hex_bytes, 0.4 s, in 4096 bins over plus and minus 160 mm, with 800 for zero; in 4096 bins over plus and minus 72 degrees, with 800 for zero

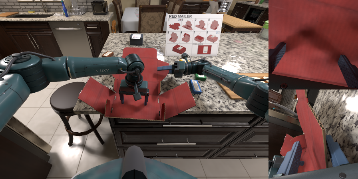R 142 352 533, -96 21 19, 28 78 57, 46. L 0 418 362, 0 100 4, -100 0 9, 99. Base. Head 0 43. Camera 1348, 0 68 73, 100 0 0

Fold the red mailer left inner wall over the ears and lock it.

7AB5A278E89F7605D4C25800800800800800800174800800800800800
